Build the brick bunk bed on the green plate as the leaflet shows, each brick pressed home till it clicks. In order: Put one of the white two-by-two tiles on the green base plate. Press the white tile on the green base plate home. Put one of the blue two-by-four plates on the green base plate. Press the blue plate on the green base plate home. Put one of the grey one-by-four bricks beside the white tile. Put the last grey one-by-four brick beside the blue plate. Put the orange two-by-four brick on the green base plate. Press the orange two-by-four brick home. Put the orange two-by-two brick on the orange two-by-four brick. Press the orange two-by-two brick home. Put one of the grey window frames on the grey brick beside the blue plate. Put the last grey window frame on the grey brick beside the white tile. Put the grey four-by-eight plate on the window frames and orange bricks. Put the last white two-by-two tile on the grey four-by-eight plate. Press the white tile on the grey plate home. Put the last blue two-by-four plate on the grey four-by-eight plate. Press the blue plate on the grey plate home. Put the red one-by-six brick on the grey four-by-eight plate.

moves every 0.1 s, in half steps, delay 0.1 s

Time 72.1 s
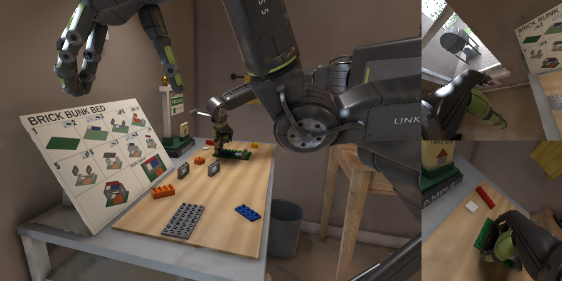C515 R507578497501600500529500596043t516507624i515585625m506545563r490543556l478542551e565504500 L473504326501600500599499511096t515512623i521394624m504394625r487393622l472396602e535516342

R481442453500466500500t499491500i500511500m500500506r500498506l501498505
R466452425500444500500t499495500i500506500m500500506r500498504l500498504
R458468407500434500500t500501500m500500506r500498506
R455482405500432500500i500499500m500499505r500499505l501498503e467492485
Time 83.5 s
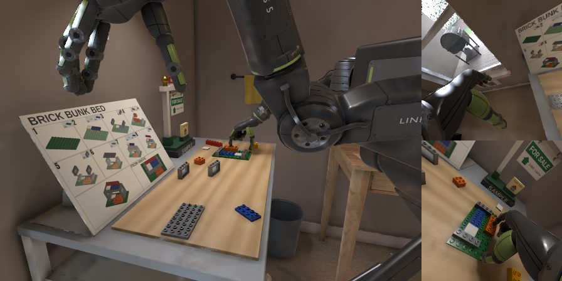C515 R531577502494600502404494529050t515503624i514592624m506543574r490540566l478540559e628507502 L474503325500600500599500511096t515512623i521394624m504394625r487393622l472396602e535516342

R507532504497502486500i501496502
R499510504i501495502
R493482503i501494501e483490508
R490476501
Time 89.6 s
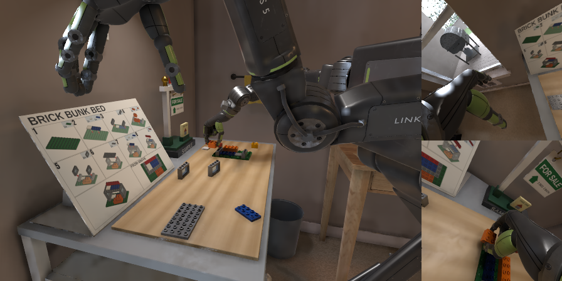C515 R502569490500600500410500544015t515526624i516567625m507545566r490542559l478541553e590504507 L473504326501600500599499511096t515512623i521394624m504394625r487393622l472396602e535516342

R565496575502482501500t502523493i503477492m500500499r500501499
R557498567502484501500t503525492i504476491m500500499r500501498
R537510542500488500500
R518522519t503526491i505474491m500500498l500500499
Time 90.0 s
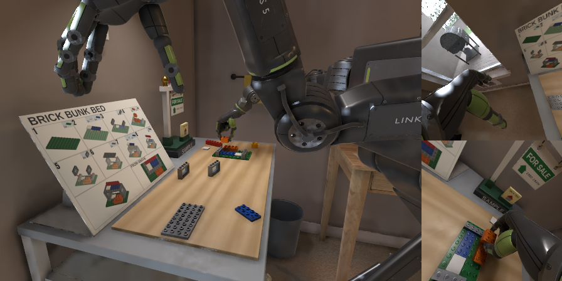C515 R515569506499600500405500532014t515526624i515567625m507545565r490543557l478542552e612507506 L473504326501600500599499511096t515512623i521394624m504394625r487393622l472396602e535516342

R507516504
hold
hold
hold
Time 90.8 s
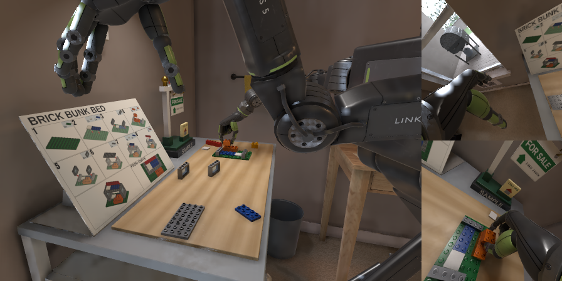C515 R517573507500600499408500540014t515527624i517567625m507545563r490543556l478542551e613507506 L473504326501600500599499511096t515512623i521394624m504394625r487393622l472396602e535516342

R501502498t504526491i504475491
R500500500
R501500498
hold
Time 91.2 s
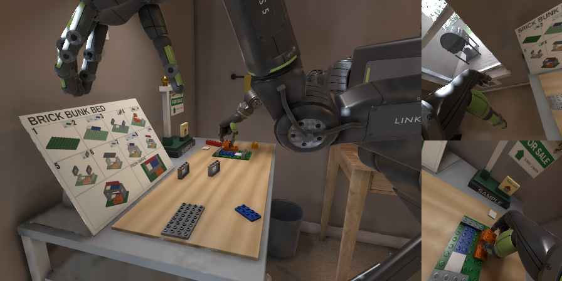C515 R517574507500600499410500543014t518526624i515566625m507545563r490543556l478542551e613507506 L473504326501600500599499511096t515512623i521394624m504394625r487393622l472396602e535516342

R505498496
R506500499t501526491
hold
R502500501
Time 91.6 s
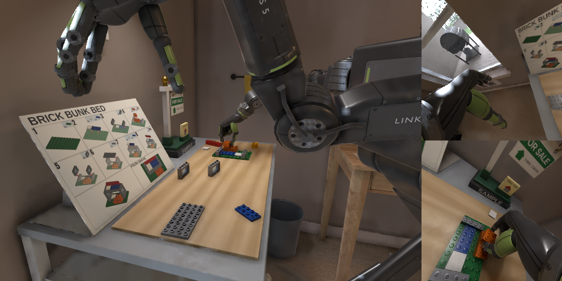C515 R517574507500600499410500543014t518526624i515566625m507545563r490543556l478542551e613507506 L473504326501600500599499511096t515512623i521394624m504394625r487393622l472396602e535516342

R500504500
R503508499t500526491
R506512499
R506516499e498510499
R507520500e498510499
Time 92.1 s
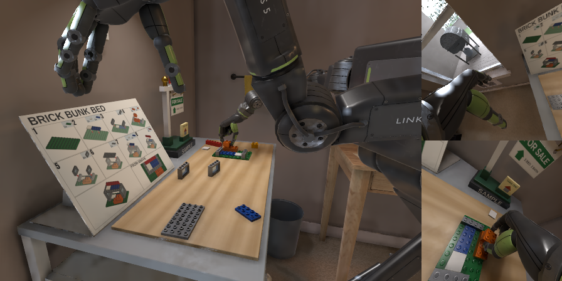C515 R517574507499600500410499543014t517526624i515566625m507545563r490543556l478542551e613507506 L473504326501600500599499511096t515512623i521394624m504394625r487393622l472396602e535516342

R507524500t499525492e500502500
R509528501t501525492
R510532499
R512536501
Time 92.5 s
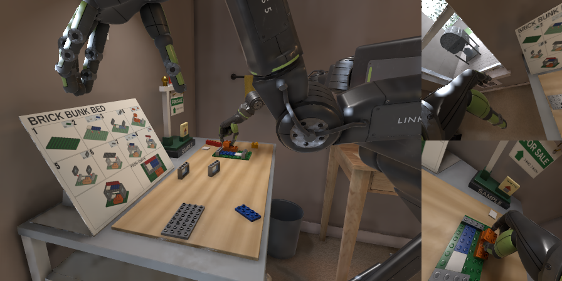C515 R517574507498600500410498543014t517527624i515567625m507545563r490543556l478542551e613508506 L473503326501600500599499511096t515512623i521394624m504394625r487393622l472396602e535516342

R499500502501500498500
hold
hold
hold
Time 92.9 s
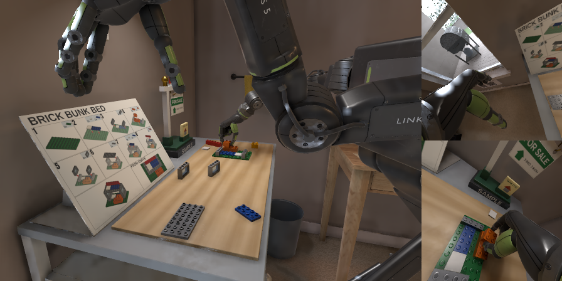C515 R517574507499600500409499542014t517526624i515567625m507545563r490543556l478542551e613508506 L473504326501600500599499511096t515512623i521394624m504394625r487393622l472396602e535516342

hold
hold
R502490497501498496500
R502480497499490494500
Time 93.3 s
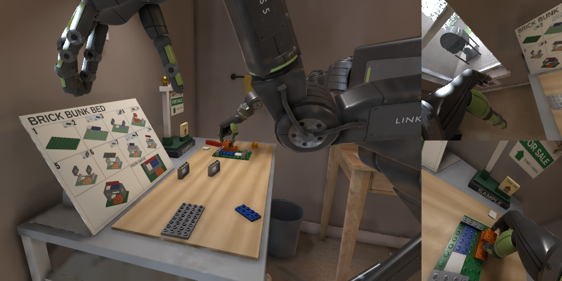C515 R517574507498600500409499542014t517527624i515567625m507545563r490543556l478542551e613508506 L473504326501600500599499511096t515512623i521394624m504394625r487393622l472396602e535516342

R501480496499474497500t501526491
R502490497502464501500
R502496497502476501500
R501496498500492500500
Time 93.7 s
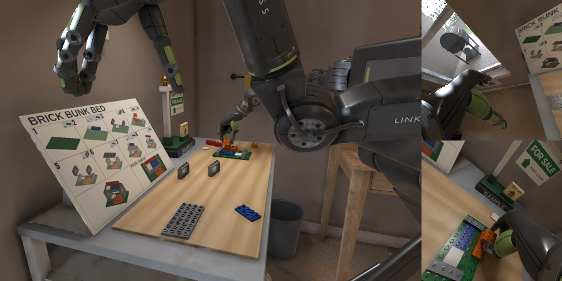C515 R517572507501600500404501527014t517527624i515567625m507545563r490543556l478542551e614506506 L473504326501600500599499511096t515512623i521394624m504394625r487393622l472396602e535516342

hold
hold
R503498499
R503502499499500504500
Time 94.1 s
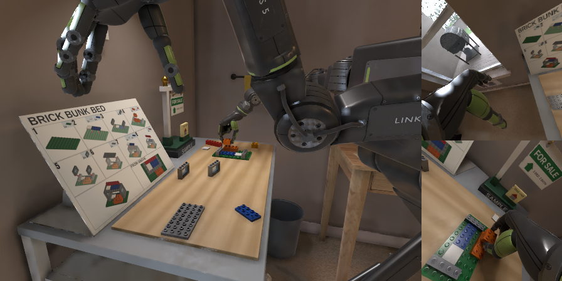C515 R517572507502600500403502523014t517527624i515567625m507545563r490543556l478542551e614506506 L473504326501600500599499511096t515512623i521394624m504394625r487393622l472396602e535516342

R504508498497500508500
R504508498497500508500
R503506499
R501504498
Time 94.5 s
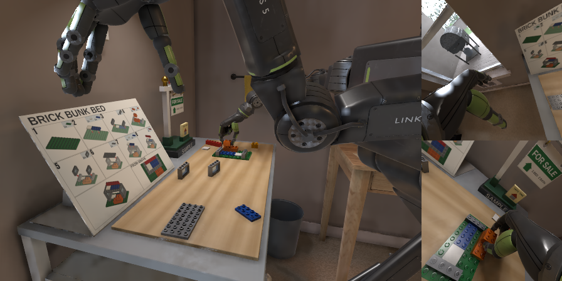C515 R517574507497600498403498523014t517527624i515567625m507545563r490543556l478542551e615506506 L473504326501600500599499511096t515512623i521394624m504394625r487393622l472396602e535516342

hold
R498498499
R501498498
R503498495
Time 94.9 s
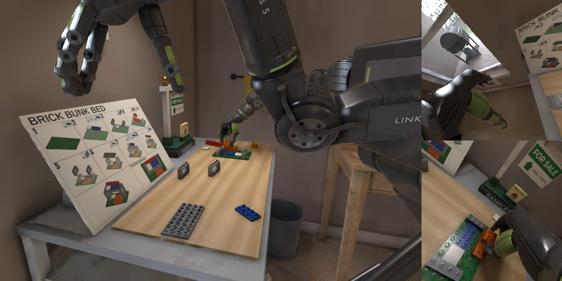C515 R517574507497600498403498523014t517526624i515567625m507545563r490543556l478542551e615506506 L473504326501600500599499511096t515512623i521394624m504394625r487393622l472396602e535516342

R504498498
R504500501
hold
R503502499
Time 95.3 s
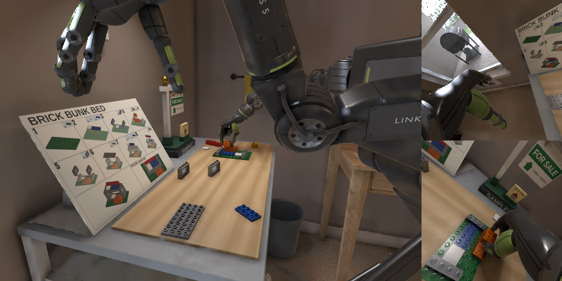C515 R517575507497600498403497523014t517527624i515567625m507545563r490543556l478542551e615506506 L473504326501600500599499511096t515512623i521394624m504394625r487393622l472396602e535516342

R503506499
R504508498
R506514499e503506499
R507518500
R507522500
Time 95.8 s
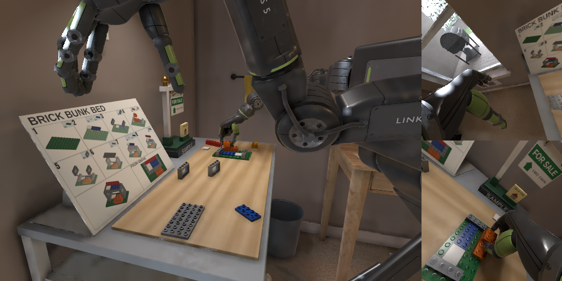C515 R517575507496600499403497523014t517527624i515567625m507545563r490543556l478542551e615507506 L473504326501600500599499511096t515512623i521394624m504394625r487393622l472396602e535516342

R509528501
R509532501
R497500501500500500500
R499500502
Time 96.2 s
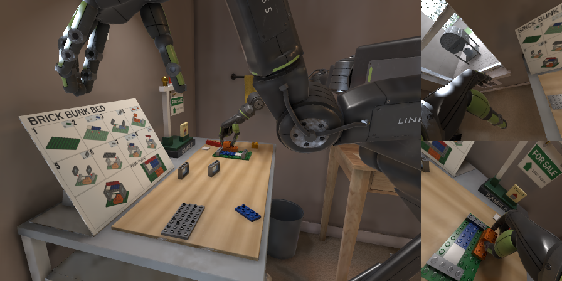C515 R517575507496600499403496523013t516528623i514568625m507545563r490543556l478542551e615507506 L473503326501600500599499511096t515512623i521394624m504394625r487393622l472396602e535516342

hold
R502500497500500500500
hold
hold
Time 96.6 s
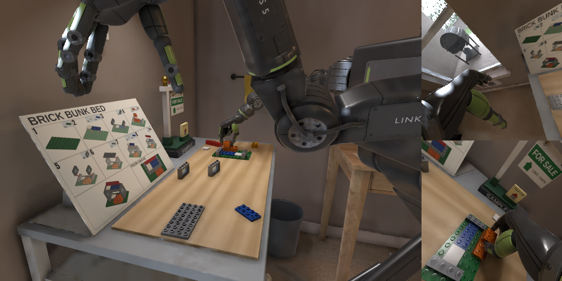C515 R517575507496600498403497523014t516527623i515568625m507545563r490543556l478542551e615507506 L473504326501600500599499511096t515512623i521394624m504394625r487393622l472396602e535516342

R503498499t501521494i504477493
R501496498t500509498i501490498
R501494498t500499500i500501500
R501490498t500497500i500503500
R504470498500500500500t500496500i500504500
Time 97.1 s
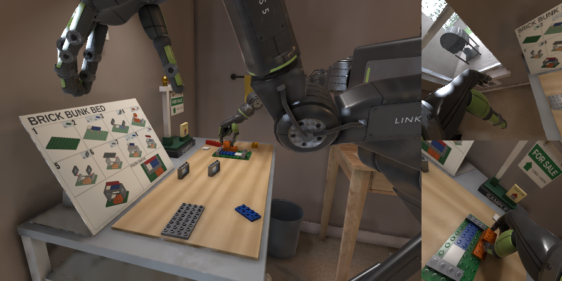C515 R517574507497600498403497523016t516526624i514569626m507545563r490543556l478542551e615507506 L473504326501600500599499511096t515512623i521394624m504394625r487393622l472396602e535516342

R508450496t499494500i500505500m500499504r500499504l501498502
R527466492m500498507l500499503
R543494490i500502500m500498507r500498507l501498506
R533510493m500500506e526508491
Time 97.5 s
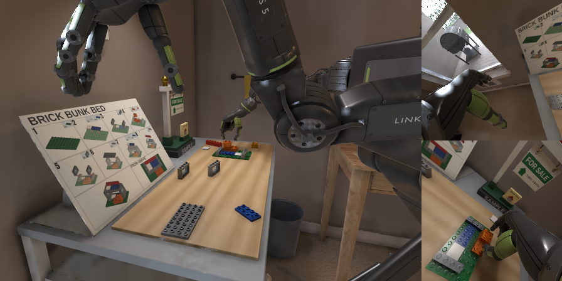C515 R520568506497600498403497523024t516520624i514574626m507543568r490542559l478540554e619506505 L473504326501600500599499511096t515512623i521394624m504394625r487393622l472396602e535516342

R515514496i501499500m500501505r500501503l500500503
R504518498r500500502l500500502
R506522499r500500502
R508524498r500499502
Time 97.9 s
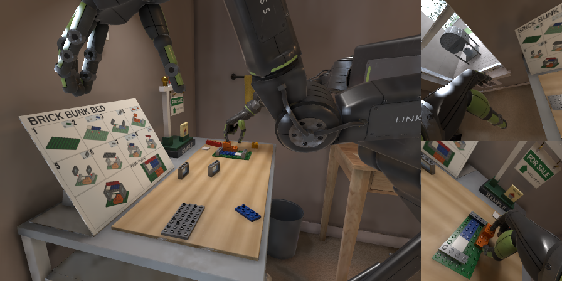C515 R523571505496600498403496523024t516519624i515574626m507543574r490541564l478539558e623507504 L473504326501600500599499511096t515512623i521394624m504394625r487393622l472396602e535516342

R510526499l501500501
R512530501r500499501
R512532501
hold
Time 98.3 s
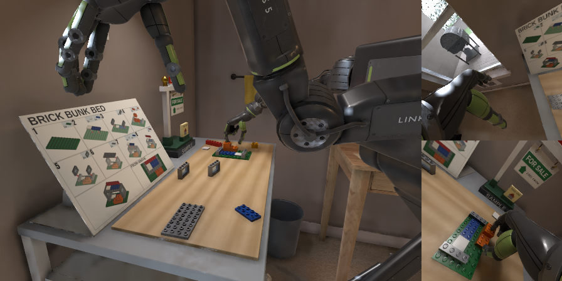C515 R523572505492600499403493522025t516519624i515575625m507544574r490540566l479539559e624507503 L473503326501600500599499511096t515512623i521394624m504394625r487393622l472396602e535516342

R507526500
R503504499
R497482501i500498501
R494480498i500496500
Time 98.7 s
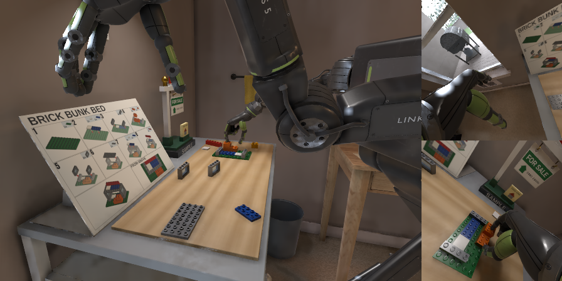C515 R524571505494600498403494523026t516519624i515576626m507544574r490540566l479539559e624507503 L473504326501600500599499511096t515512623i521394624m504394625r487393622l472396602e535516342

Ri500499500
R502492494
hold
R499494497500498500500t500495501i500506500
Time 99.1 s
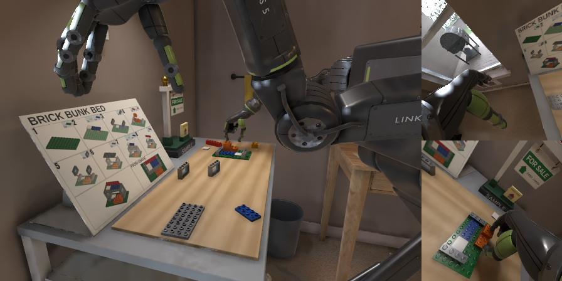C515 R523569505497600498403497523024t516519624i515573626m507543574r490540566l479539559e623506504 L473504326501600500599499511096t515512623i521394624m504394625r487393622l472396602e535516342

R492484487501490498500t500483501i500518500e493504503
R480474469501480498500t500480500i500520499
R456478439503464499500
R439488416504448501500
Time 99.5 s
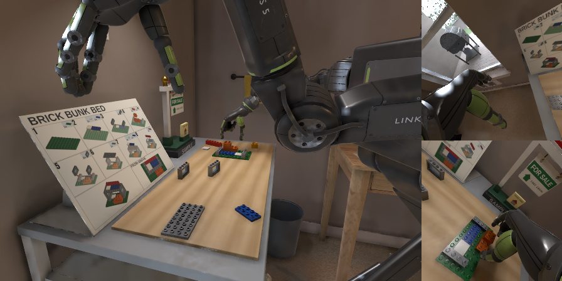C515 R521567503498600498401498515046t515506625i515589626m507544574r490540566l479539559e621507504 L473504326501600500599499511096t515512623i521394624m504394625r487393622l472396602e535516342

R431496406504440501500i500502500
R429498405503438499500
R429496405503438499500
R427496403503436499500
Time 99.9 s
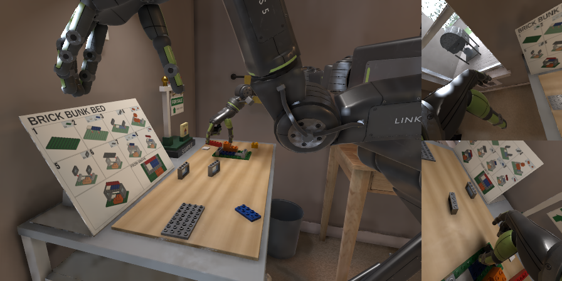C515 R504566481499600500406499467056t515498624i515595625m507544574r490540566l479539559e602504508 L473504326501600500599499511096t515512623i521394624m504394625r487393622l472396602e535516342

R430496403503436499500
R430496403502438501500
R429496405502438501500e374486459 Le500500500
R431498406502438501500
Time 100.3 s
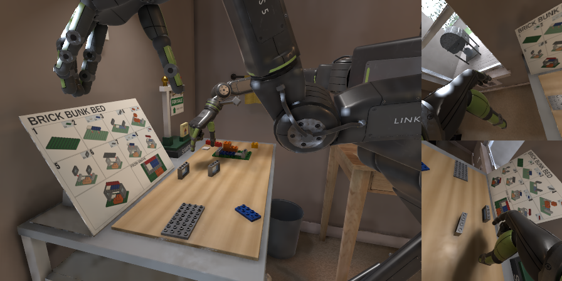C515 R488566460500600500431500427056t515498624i515595625m507544574r490540566l479539559e575502504 L473504326501600500599499511096t515512623i521394624m504394625r487393622l472396602e535516342

R436500412501442503500
R445510420500450500500
R465520448500468500500
R487528477501486503500
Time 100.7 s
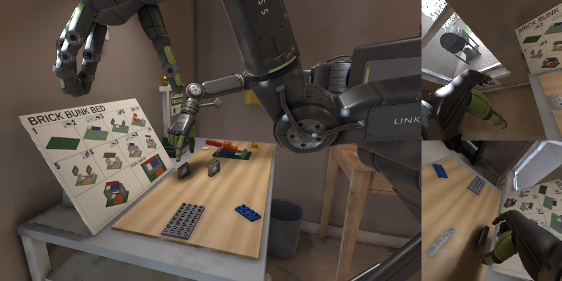C515 R476567444501600500463501407056t515498624i515595625m507544574r490540566l479539559e550502491 L473504326501600500599499511096t515512623i521394624m504394625r487393622l472396602e535516342

R499520494501496503500
hold
hold
hold
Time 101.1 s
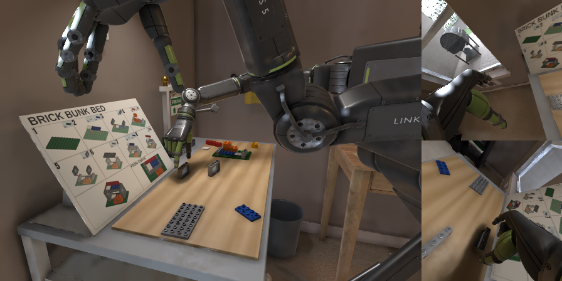C515 R474571441500600500469500405056t515498624i515595625m507544574r490540566l479539559e546504488 L473504326501600500599499511096t515512623i521394624m504394625r487393622l472396602e535516342

R504514498500500500500t500508500i500493500
R505530496500498500500t500514500i500487500
R504532498t500514500i500487500
R503524499t500502500i500498500
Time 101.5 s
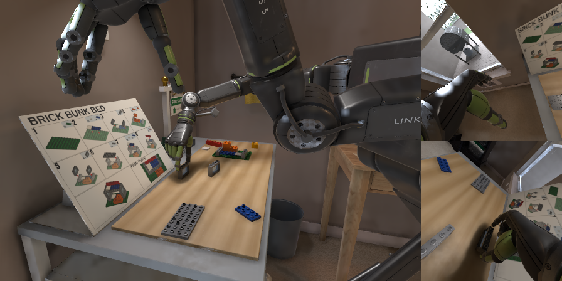C515 R474575441500600500470500405046t515505624i515588625m507544574r490540566l479539559e546506488 L473504326501600500599499511096t515512623i521394624m504394625r487393622l472396602e535516342

R503512499t500508500i501491500m500500499r500500499
Rt501520498i502479498m500500497r500500497l500500498e493498496
Rt502531495i503469495
Rm500500497r500500497l501500497
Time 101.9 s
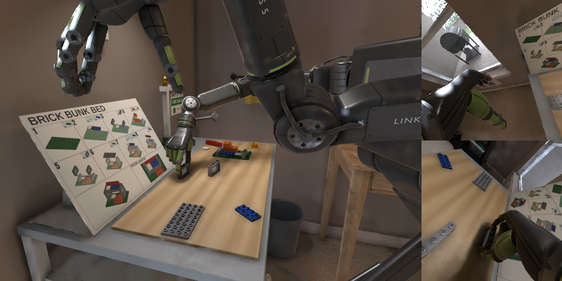C515 R474578441500600500470500405038t515511624i515584625m507544572r490540564l479539558e545507487 L473504326501600500599499511096t515512623i521394624m504394625r487393622l472396602e535516342

Rt502532494i503468494m500500497r500500497
R503494499m500500497r500500497l501501498
R507476504m500500497r500500497l500500498
R515456517500502500500
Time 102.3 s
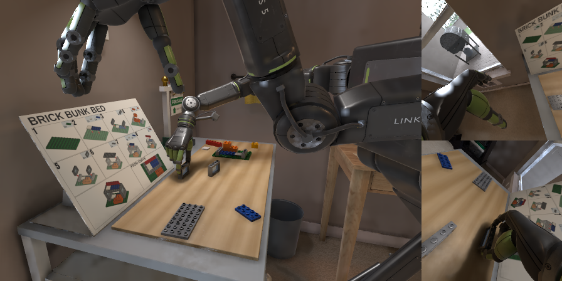C515 R474578441500600500470500405037t515511624i516583625m507544568r490540561l479540555e545507487 L473504326501600500599499511096t515512623i521394624m504394625r487393622l472396602e535516342

R533454548m500500497r500500497l500500498
R548464580500500500500
R556476595t503532494m500500497r500501498l500501498
R559484599
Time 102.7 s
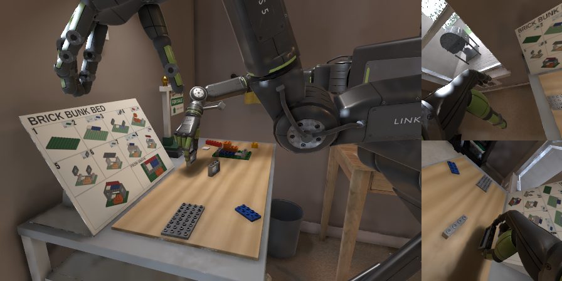C515 R482569454500600500469500405037t515511624i516583626m507544565r491540558l479540553e554504494 L473504326501600500599499511096t515512623i521394624m504394625r487393622l472396602e535516342

R559488599e562492534
R559488599t504532494m500501499r499501499l500501499
R559488599
R558488597
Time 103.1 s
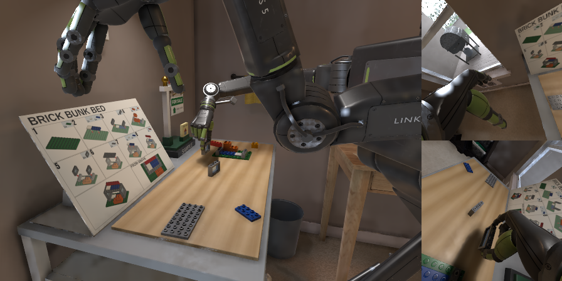C515 R494567476500600500469500405038t515511625i516583626m507544563r490541557l478541552e569503502 L473504326501600500599499511096t515512623i521394624m504394625r487393622l472396602e535516342

R554490592r500502499
R546496579
R530508552
R516518523
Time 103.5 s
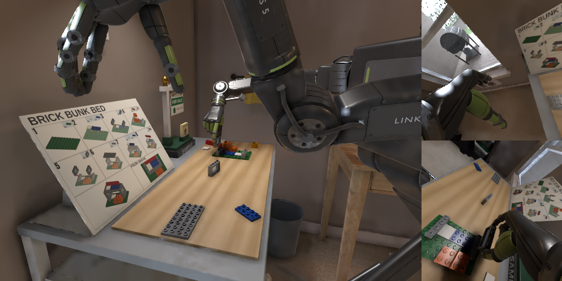C515 R504566493500600500469500405038t516511625i516583626m507545563r490542556l478541551e579503505 L473504326501600500599499511096t515512623i521394624m504394625r487393622l472396602e535516342

R507516507
R503504499502498501500
hold
hold
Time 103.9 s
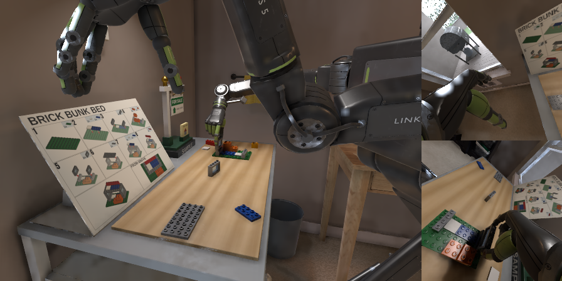C515 R506569497500600500470500405038t516511625i516583626m507545563r490543556l478541551e580503506 L473504326501600500599499511096t515512623i521394624m504394625r487393622l472396602e535516342

hold
R504496501
R505498503
R503500502
R503502499
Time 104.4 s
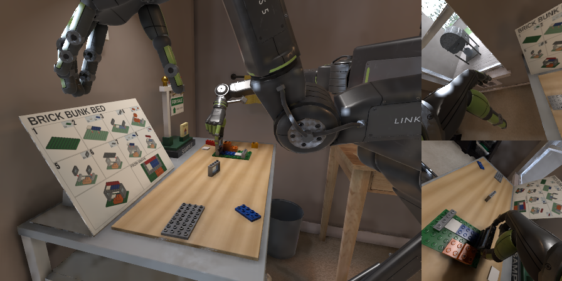C515 R506569497500600500470500405038t516511625i516583626m507545563r490543556l478541551e580503506 L473504326501600500599499511096t515512623i521394624m504394625r487393622l472396602e535516342

R504502498
R504502498
hold
R501498498
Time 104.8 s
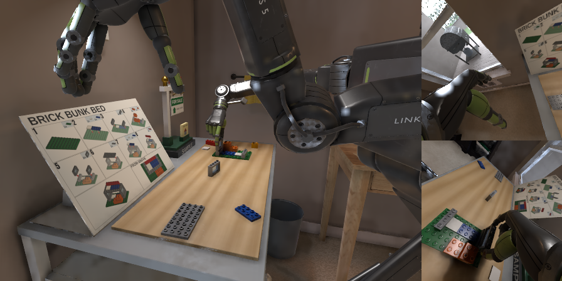C515 R507570497500600500470500405038t516511625i516583626m507545563r490543556l478541551e580503506 L473504326501600500599499511096t515512623i521394624m504394625r487393622l472396602e535516342

R504498498
hold
R504498501
R502498501
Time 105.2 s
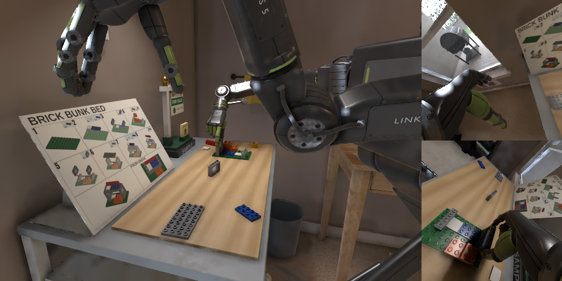C515 R507570497500600500470500405038t516511625i516583626m507545563r490543556l478541551e581503506 L473504326501600500599499511096t515512623i521394624m504394625r487393622l472396602e535516342

hold
R501500498
R503504499t504532493i501469493
R503506499
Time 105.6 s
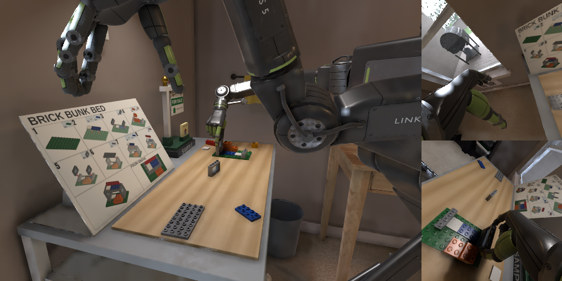C515 R507571497500600500470500405038t516511625i516583626m507545563r490543556l478541551e580503506 L473504326501600500599499511096t515512623i521394624m504394625r487393622l472396602e535516342

R504510501
R504514501
R504518501
R504518501
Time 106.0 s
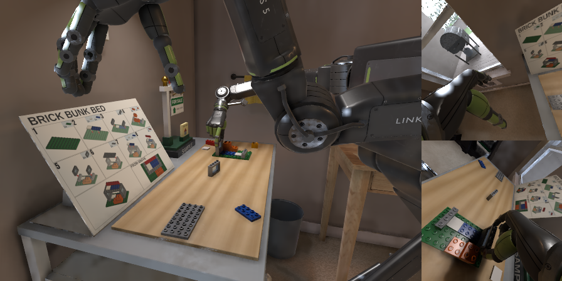C515 R507572498499600500471500404038t516511624i514583625m507545563r490543556l478541551e580504506 L473504326501600500599499511096t515512623i521394624m504394625r487393622l472396602e535516342

R506522502
R505524503t501531494i504469494
R505524503
hold
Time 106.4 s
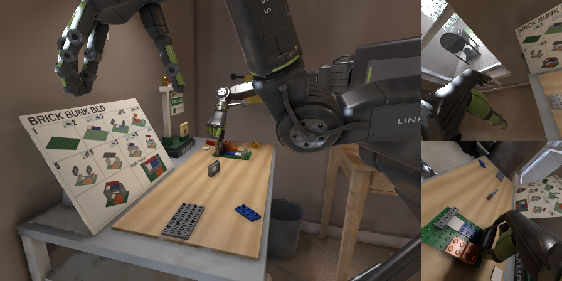C515 R507572497499600500471499404038t516511624i514583625m507545563r490543556l478541551e580504505 L473504326501600500599499511096t515512623i521394624m504394625r487393622l472396602e535516342

hold
R504510501t501516499i502484499
R501498498t500499500i500499500
R501496498t500498500i500502500
R502492497t500496500i500504500
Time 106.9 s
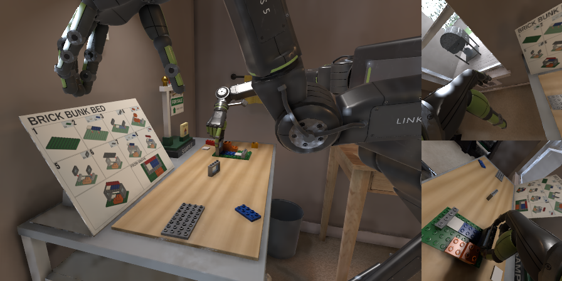C515 R507572497500600500470500405039t516510624i515584625m507545563r490543556l478541551e580504505 L473504326501600500599499511096t515512623i521394624m504394625r487393622l472396602e535516342

R503468492t500490500i500509500m500499503r500499502l500499502
R500442478499502502500t499488500i500512500m500500506r500497503l500499504
R497434440499506502500t499492500i500507500m500500506r500498506l500499503
R492442403500510500500i501501500m500500506r500499504l501499505
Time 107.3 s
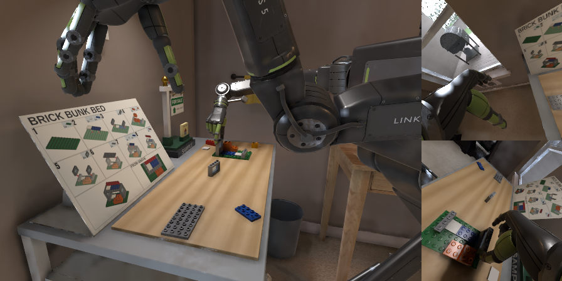C515 R507566496500600500470500405053t515501624i514594625m507544566r490541558l478541553e582503506 L473504326501600500599499511096t515512623i521394624m504394625r487393622l472396602e535516342

R488462381500514500500m500499505r500500503
R486480373498514499500t500501500m500499504r500500502l501499504
R489498372499514497500r500500502l500500502
R488512374498514499500r500500502
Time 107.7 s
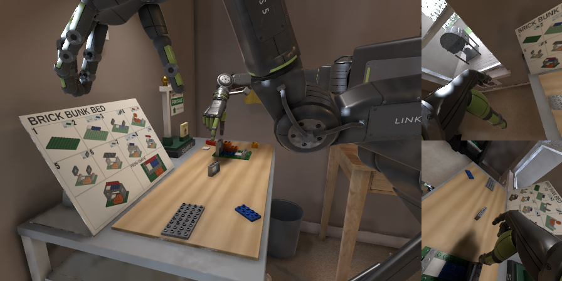C515 R504558473500600500461500408056t515498624i515595625m507543573r490540563l479539558e583502506 L473504326501600500599499511096t515512623i521394624m504394625r487393622l472396602e535516342

R489530387498514499500r500500502l500500501e460500492
R492546408498510499500r500500502e457498488 Le501500503
R496552445499506502500
R499546480m500500501
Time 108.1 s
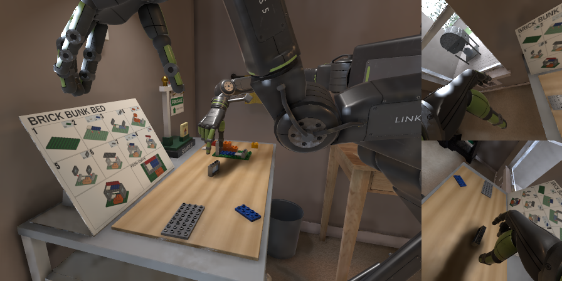C515 R501564448501600500453501412055t515499624i515595625m507543574r490540565l478539560e575502504 L473504326501600500599499511096t515512623i521394624m504394625r487393622l472396602e535516342

R502528497
hold
hold
hold
